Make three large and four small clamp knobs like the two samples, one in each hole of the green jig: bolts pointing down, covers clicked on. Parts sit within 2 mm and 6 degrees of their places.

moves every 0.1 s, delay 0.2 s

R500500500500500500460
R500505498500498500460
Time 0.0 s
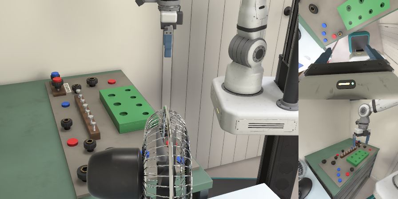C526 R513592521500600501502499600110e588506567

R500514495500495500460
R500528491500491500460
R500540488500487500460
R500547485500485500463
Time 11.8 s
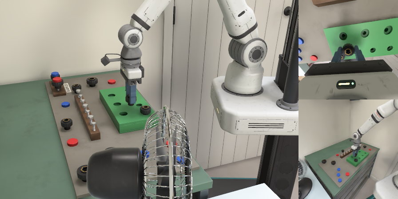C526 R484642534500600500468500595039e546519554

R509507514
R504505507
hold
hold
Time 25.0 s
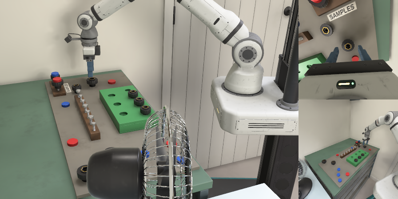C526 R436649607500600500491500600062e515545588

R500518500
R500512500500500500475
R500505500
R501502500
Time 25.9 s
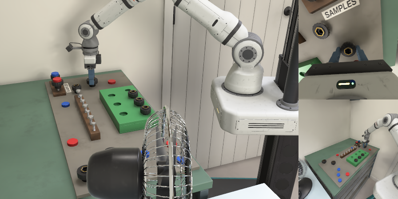C526 R436657607500600500491500600049e513549588

R500494500
R501487498
R507481489500498500500
R514480478500496500500
R521482466500494500500
R525483457500492500500
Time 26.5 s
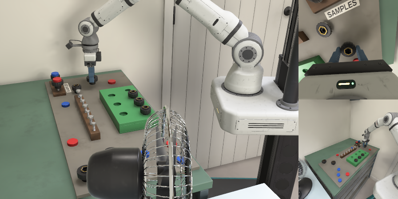C526 R437653605500600500490500600049e515546587

R528485453500490500500
R529487452500490499500
R528491452499491499500
R528493453499491499500
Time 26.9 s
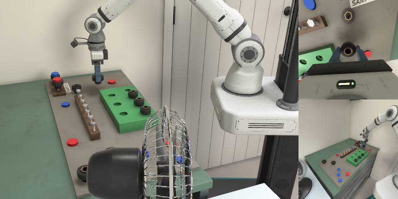C526 R447646589499600500479499598049e523534578

R525497458500492500500
R521500465500494500500
R514505476
R508507487
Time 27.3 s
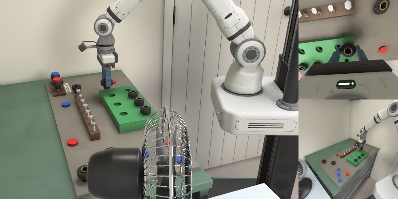C526 R458643570500600500467500594049e531527569

R504505494
hold
R500500500
hold
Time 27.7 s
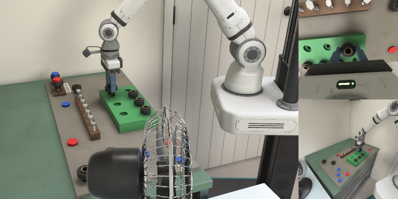C526 R462646562500600500465500593049e532526566

hold
hold
R500502500
R500504500
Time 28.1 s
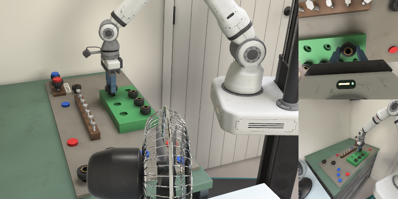C526 R462646562500600500465500594049e532526566

R500505500
R500505500
R500506501
R500506500
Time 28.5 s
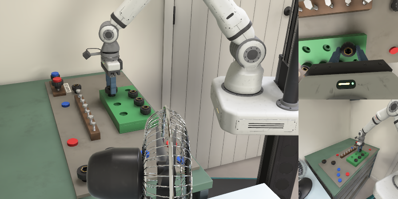C526 R462647562500600500465500594049e532527566

R500504500
R500503500
hold
hold
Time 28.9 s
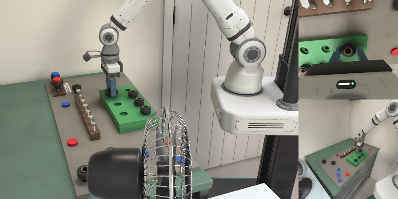C526 R462650562500600500465500594049e530528566

R500501500500500500510
R500501500500500500509
hold
hold
hold
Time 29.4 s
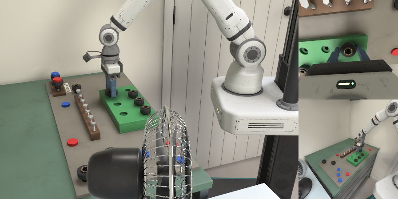C526 R462650563500600500465500594059e530528566

hold
R501490500
R499481501500500500494
R489479508
R477485516
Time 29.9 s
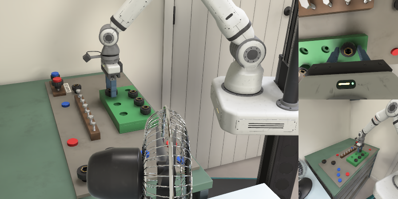C526 R462649563500600500465500594058e531527566

R465492523500499500500
R459496526
R457499528
R456501529
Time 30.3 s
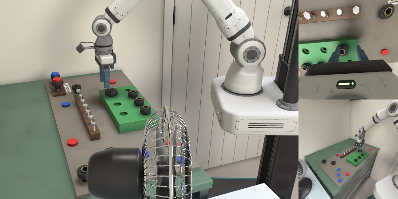C526 R454642568500600500464500593052e529529569

R457502528
R460504527500499500500
R466506523
R472507519
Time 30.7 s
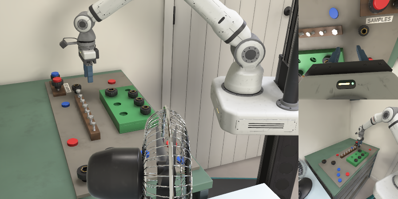C526 R436642580500600500464500593052e517540575

R480507512
R488507507
R495505503
hold
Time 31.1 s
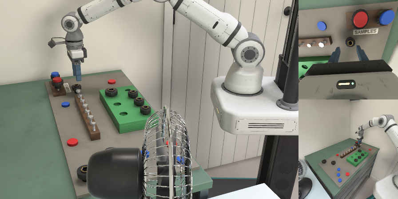C526 R424645588501600500463501593052e509551579

hold
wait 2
R500507501
R501515501
R501522501
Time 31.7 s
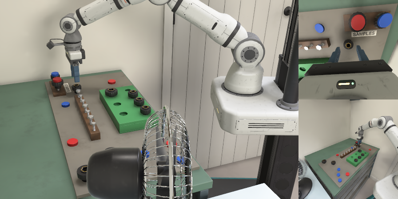C526 R422647589500600500463500593052e508553579

R500522500
R500518500
R500512500500500501475
R501506500
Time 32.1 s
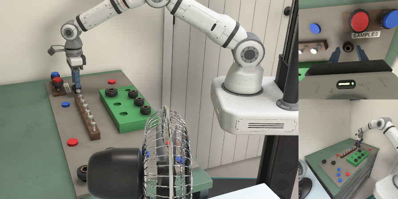C526 R423654589501600500463500593052e506556579

R500502500
hold
hold
hold
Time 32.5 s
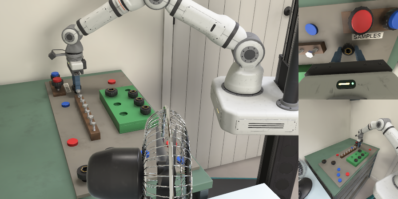C526 R423658589500600500463500593039e505557579

hold
R500494500
R502487499
R510481497
R520480495
R533480492
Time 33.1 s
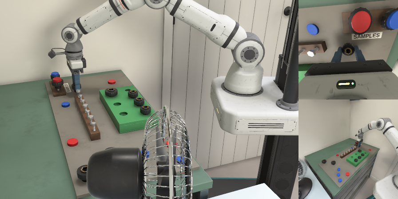C526 R423655589500600500463500593039e506556579

R544483490500501499500
R550485488
R551488488
R551491487
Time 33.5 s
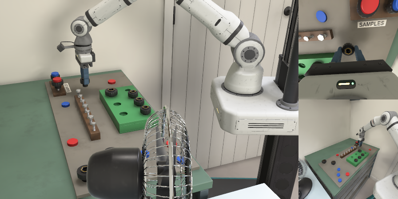C526 R435648586499600500463500593039e516542577

R551492487
R551494487
R549497488500501499500
R543501490
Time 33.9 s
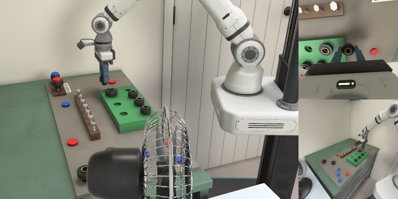C526 R456644580500600500464500593039e530528575

R534503491
R523506494
R514507497500500500500
R506505499
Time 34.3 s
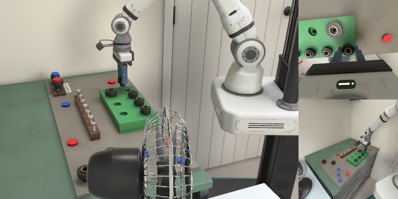C526 R474644576500600500464500593039e541520572

hold
hold
hold
hold
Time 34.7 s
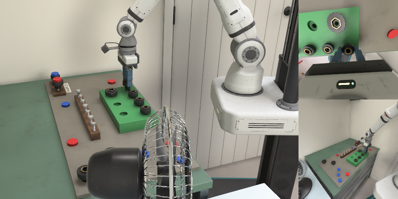C526 R478646575500600500464500593039e542520572

R500502500
R501505499
R501506499
R500506500
R500507500
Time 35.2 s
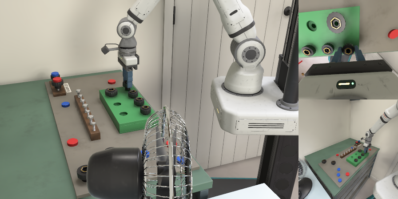C526 R478647575500600500464500593039e541520572

R500507500
R500505500
R500503500
hold
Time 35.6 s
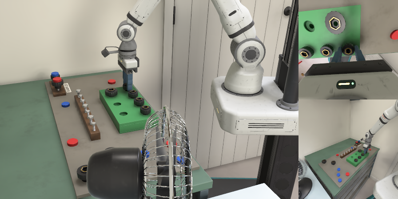C526 R478650575500600500464500593039e539521572

hold
R500500500
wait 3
R500500500500500500510
R500500500500500500509
hold
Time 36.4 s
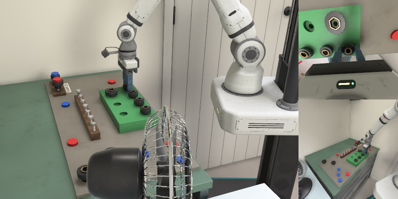C526 R478650575500600500464500593039e539521572

hold
hold
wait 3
R500491500
R500482498500500500514
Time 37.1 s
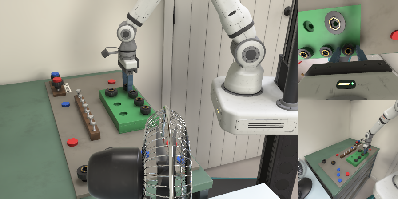C526 R478650575500600500464500593048e539521572

R500480485
R499485470500501500500
R497490456
R497493449500501500500
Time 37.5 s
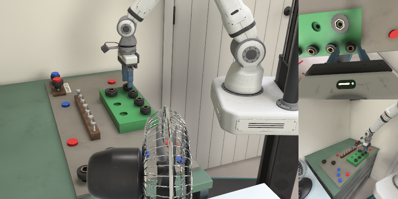C526 R478644571500600500465500594061e543519571

R497496446499501500500
R497498445499502500500
R497499445
R498499445
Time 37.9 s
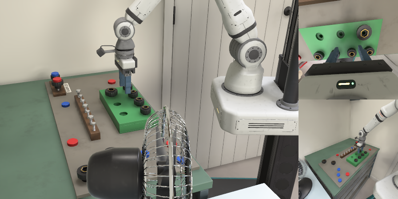C526 R476641550500600500466500594062e544519563

R497500445499501500500
R497501446499502500500
R497501445
R498501445500501500500
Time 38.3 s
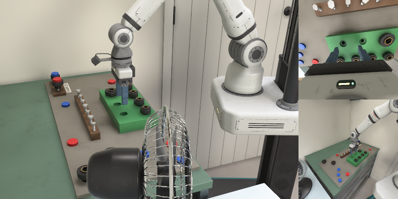C526 R475641527500600500468500595062e542522553

R498502446500501500500
R497503446499501500500
R497503446499501500500
R497503445499502500500
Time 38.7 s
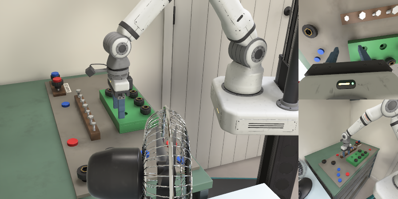C526 R473642505500600501470499595062e539526541

R497504446
R497505449
R498505455499501500500
R499505463
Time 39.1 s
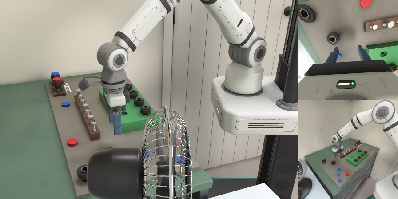C526 R472643482500600500472500596062e536534530

R499506474
R499506483
R499504492500500500500
hold
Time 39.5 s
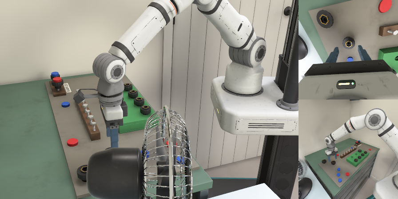C526 R471646469500600500473500596062e534541521

hold
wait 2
R499497504
R499496507
R499498507
